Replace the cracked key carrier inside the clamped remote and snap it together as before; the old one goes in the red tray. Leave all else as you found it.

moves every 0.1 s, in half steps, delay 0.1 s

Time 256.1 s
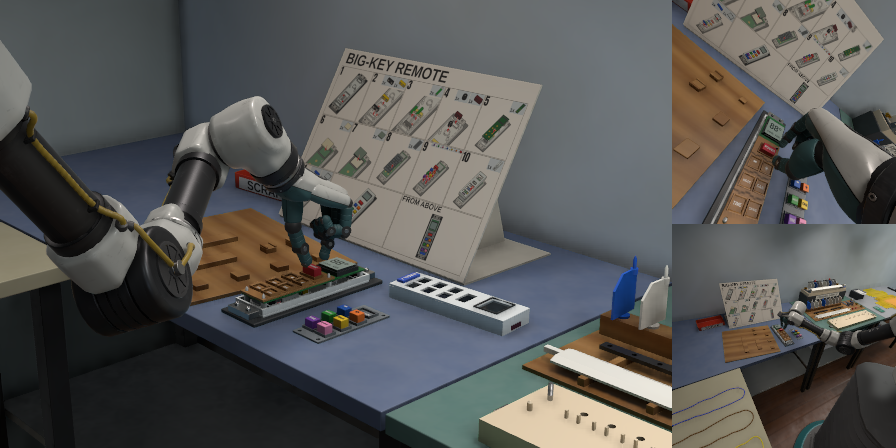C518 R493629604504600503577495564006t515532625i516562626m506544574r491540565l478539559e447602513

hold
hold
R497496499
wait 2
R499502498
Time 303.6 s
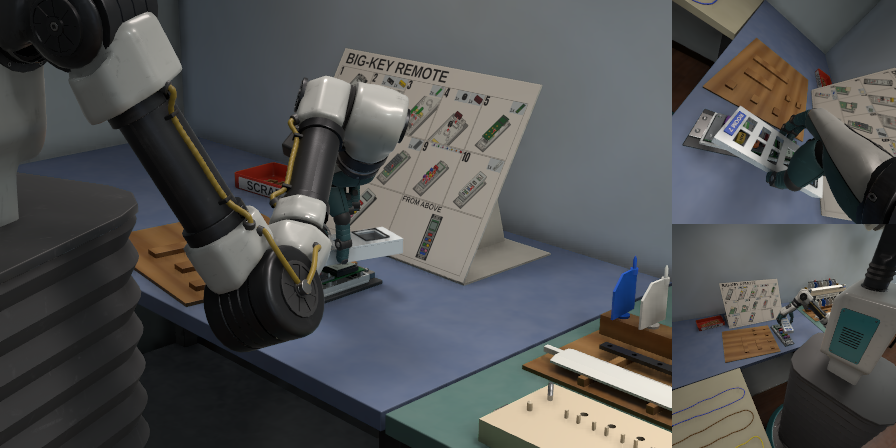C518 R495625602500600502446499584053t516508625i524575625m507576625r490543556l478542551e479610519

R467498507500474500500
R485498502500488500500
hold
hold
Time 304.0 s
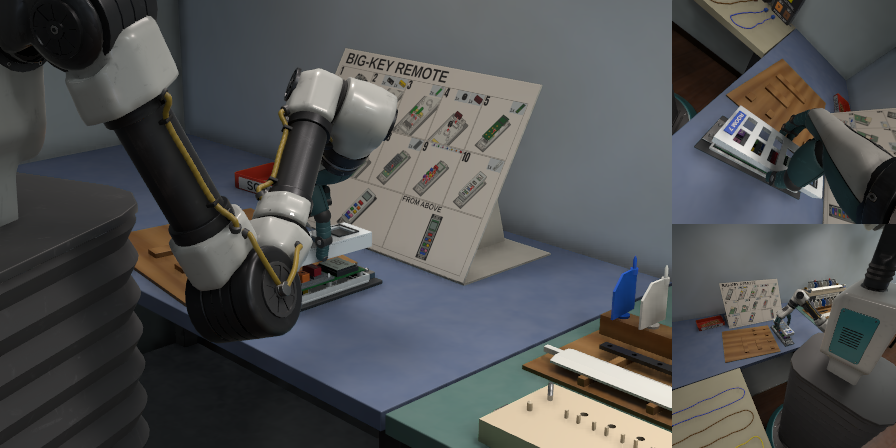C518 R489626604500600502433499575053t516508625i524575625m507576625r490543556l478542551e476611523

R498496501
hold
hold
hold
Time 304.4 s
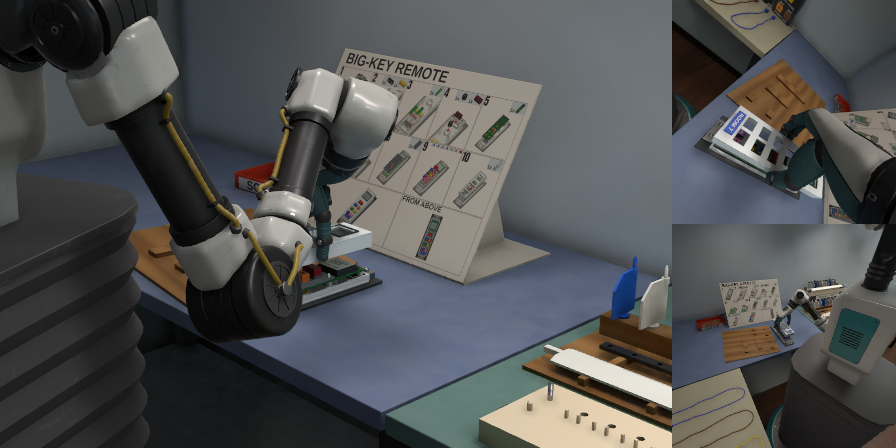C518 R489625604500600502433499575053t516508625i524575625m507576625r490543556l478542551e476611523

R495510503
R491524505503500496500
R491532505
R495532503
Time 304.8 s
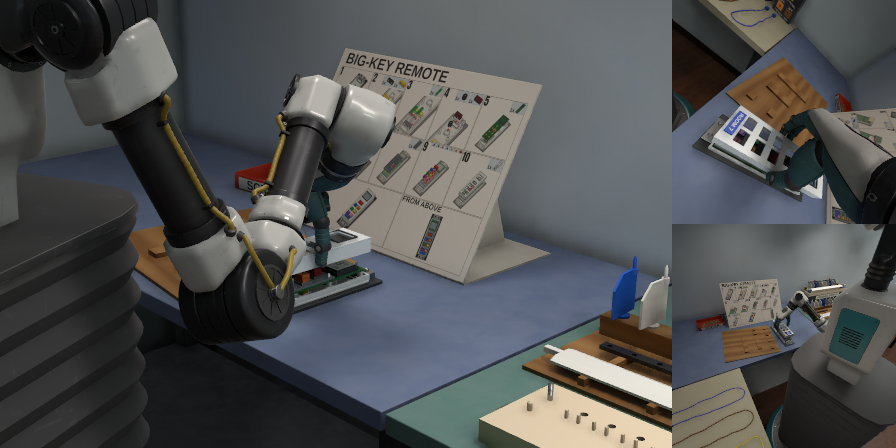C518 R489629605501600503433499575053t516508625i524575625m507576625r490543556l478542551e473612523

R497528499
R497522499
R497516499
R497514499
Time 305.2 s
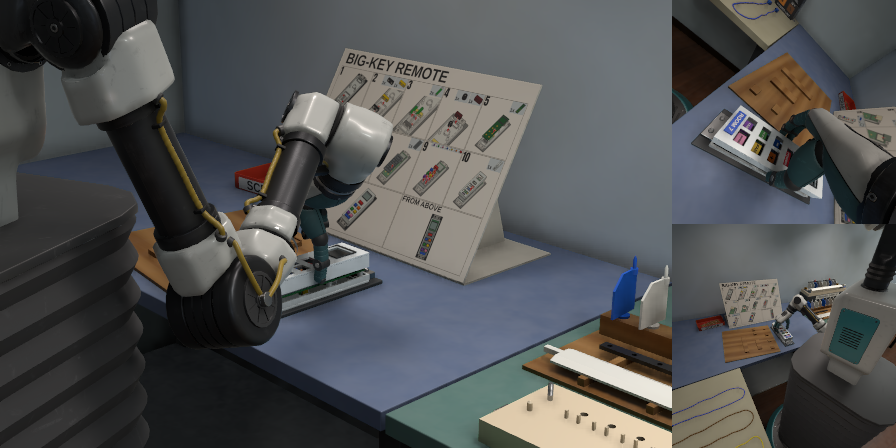C518 R488635605501600503433499575053t516508625i524575625m507576625r490543556l478542551e470613522

R497510499
hold
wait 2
R498502501t502535494i498482496m499484495l500500501
R498508501t504550486i497475493m499477491
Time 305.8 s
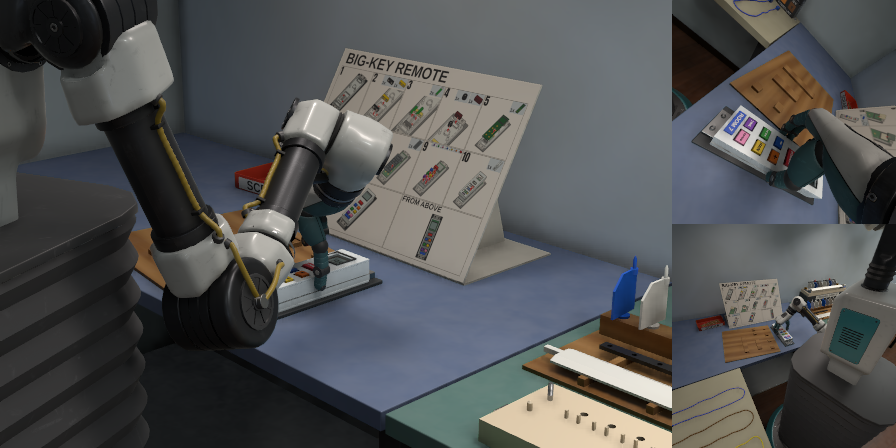C518 R488636605501600503433499575052t516508625i524575625m507575625r490543556l478542551e470613522

R498514501t504551485i497475493
R497518499t504552483i497474492m499476491
R497524499l500500499
R500530500
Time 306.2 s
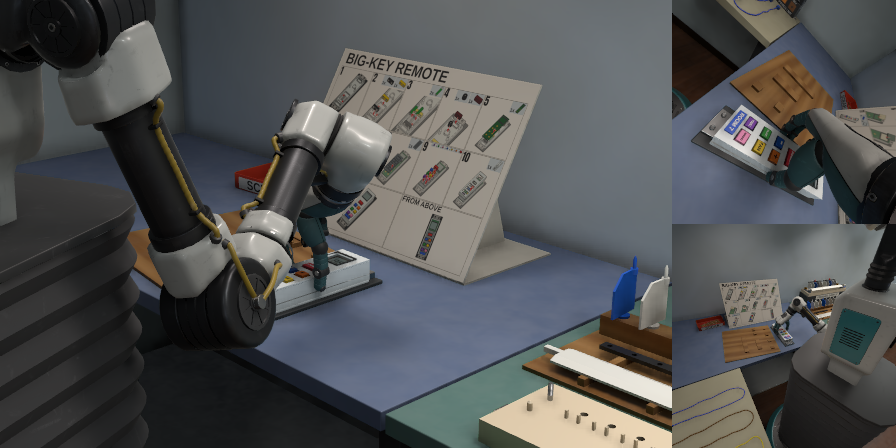C518 R488637605502600504433499575051t516508624i523574625m507574624r490543556l478542551e469613522

R500528500
R500528500
hold
hold
R500520500
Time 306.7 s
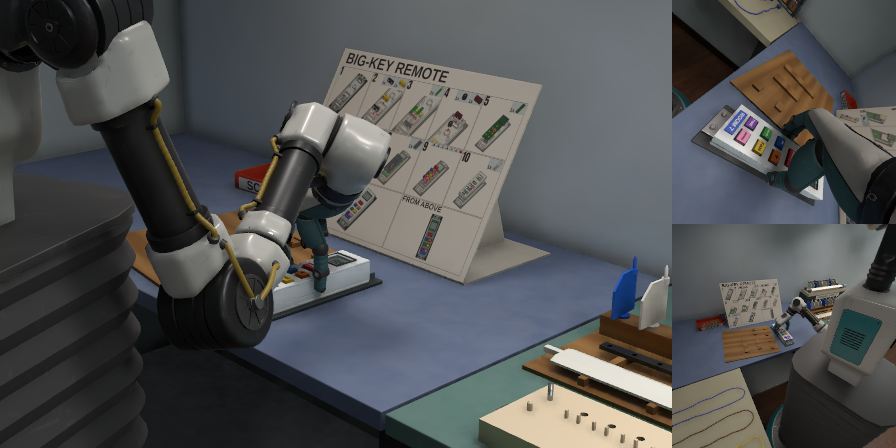C518 R488637605502600504433499574051t516507624i523573625m507573624r490543556l478542551e469613522

R500514500
R500506500
R500498500
R500496500
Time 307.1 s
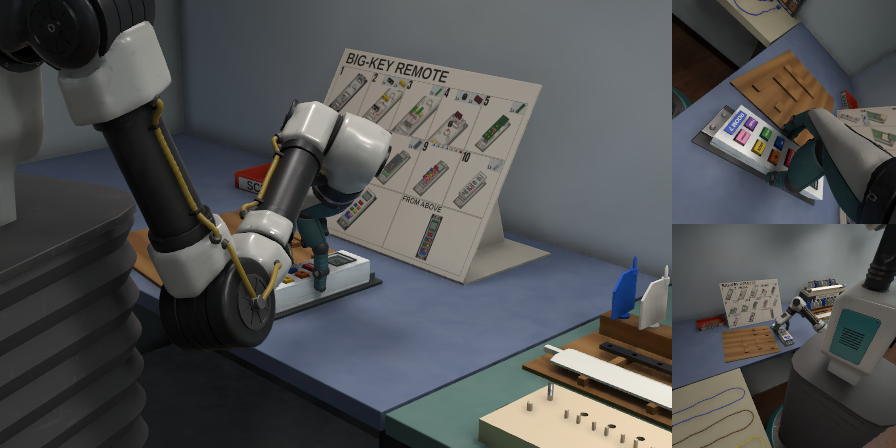C518 R488637605502600503433499575051t516507624i523574625m507574624r490543556l478542551e470613522

R500496500
R498494501
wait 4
R498496501t501528496i499487497m499488496
Rt500501500i500499500m500499500
R497498499t500498500i500502500m500502500
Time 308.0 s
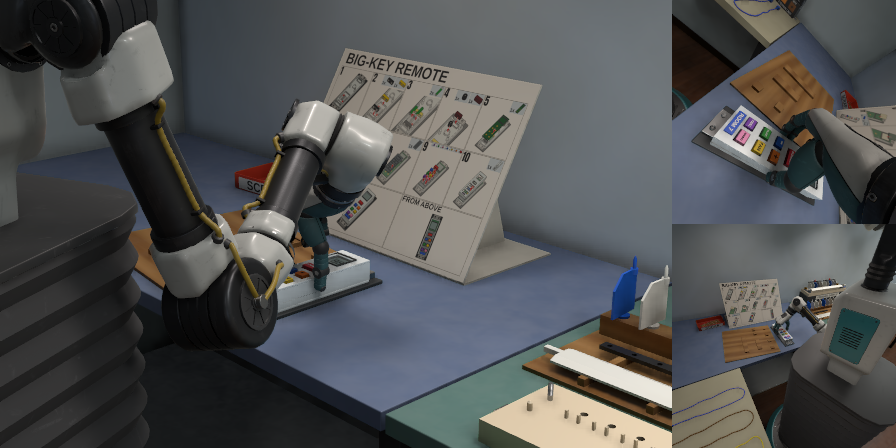C518 R488637605501600503433499575052t516507624i523574625m506574624r490543556l478542551e470613522

Rt500497499i500504500m500504500
Rt500494499i500511500m500511500r500499502l500499501
R499496498t499489499i500518500m500518500r500500504l501497503
R497484499t499494500r500499504l500499504
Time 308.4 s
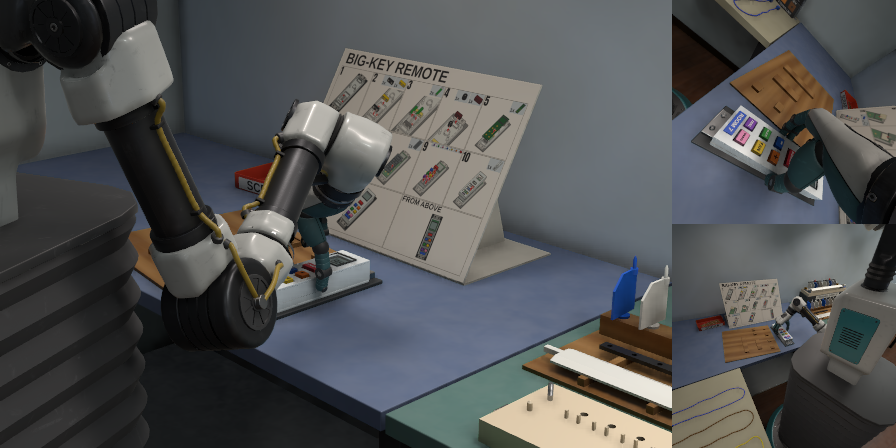C518 R488637605501600503433499575067t516501623i523583625m506583625r490542557l478541551e470613522

R498470497t499499501m500508500r500497504l501499503
R496456489t500503501r500497504l501499505
R497446474
R495430455r500500502l500500504
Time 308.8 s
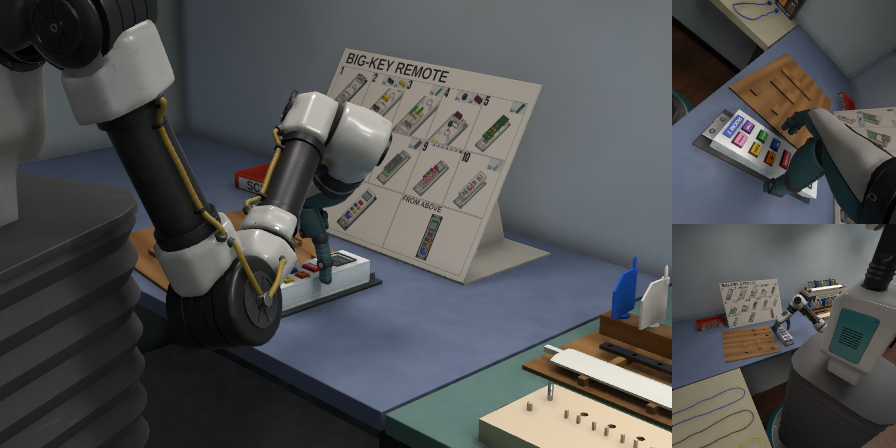C518 R488631603502600503433499575081t515498624i523594625m506594625r490539563l479539557e473612520

R495420441t500501500r500500502
R495430446
R494448460r500501501
R495470480r500501501
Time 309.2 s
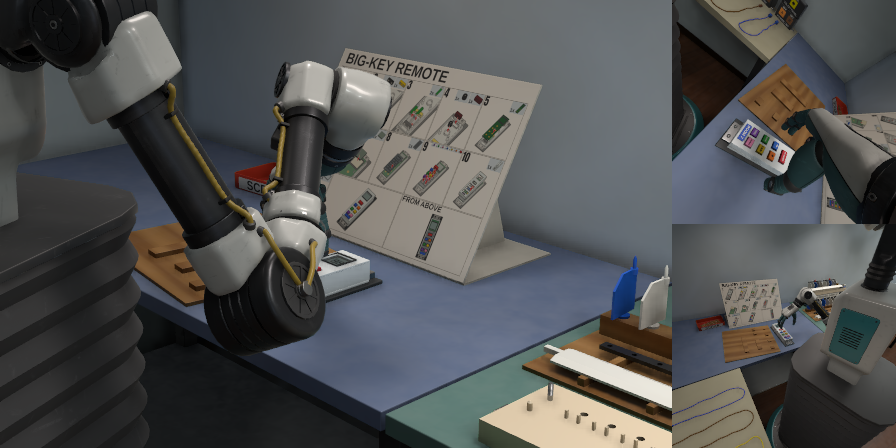C518 R488618593502600503433499575080t515499624i523594625m506594625r490539565l478539560e487605508

R495486491
hold
hold
hold
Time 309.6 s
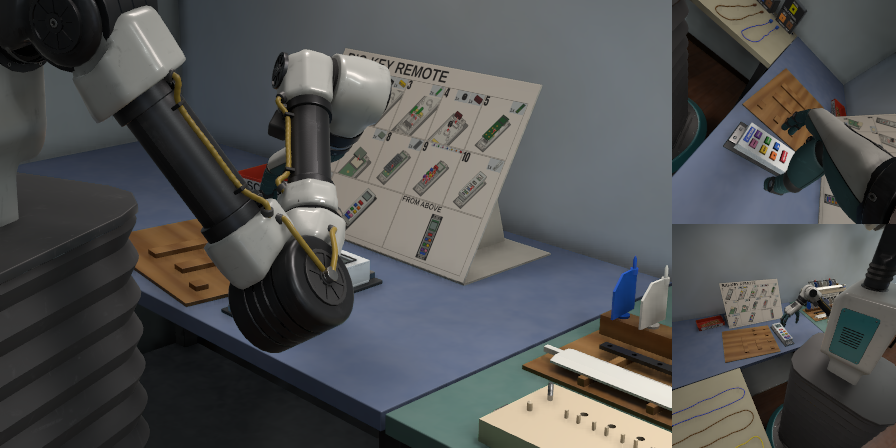C518 R487615591502600503433499575080t515499624i523594625m506594625r490540566l478539560e489603505

hold
hold
hold
hold
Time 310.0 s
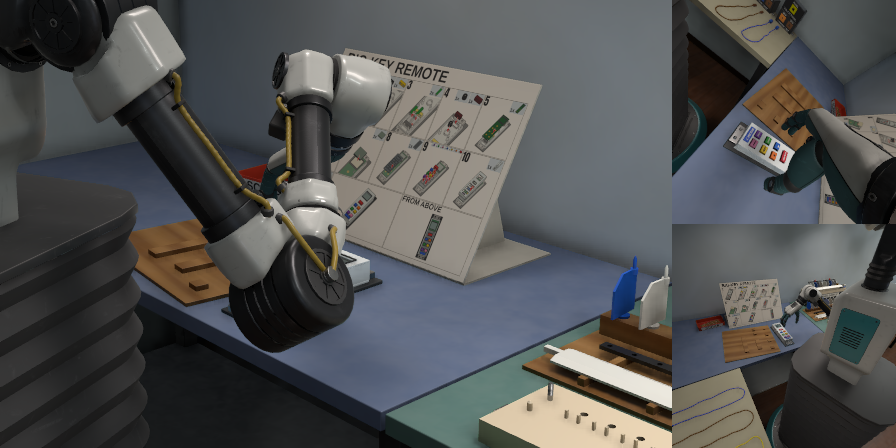C518 R487616591501600503433499575080t515499624i523594625m506594625r490540566l478539560e489603505

hold
hold
hold
hold
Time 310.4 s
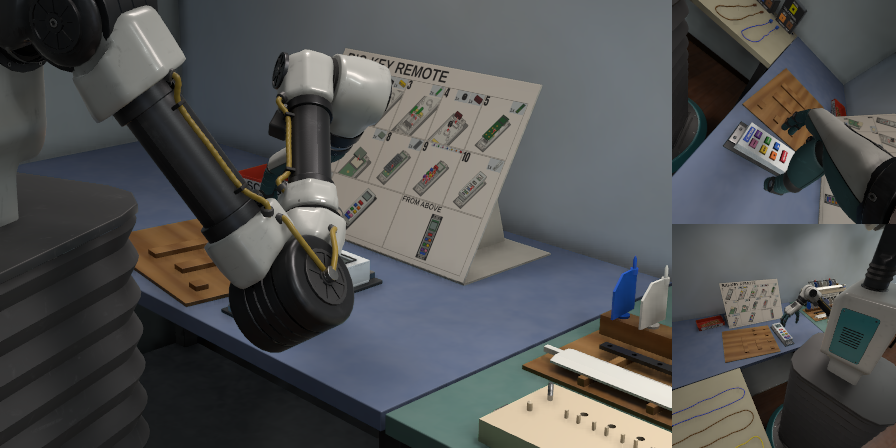C518 R488616591502600503433499575080t515499624i523594625m506594625r490540566l478539560e489603505

done
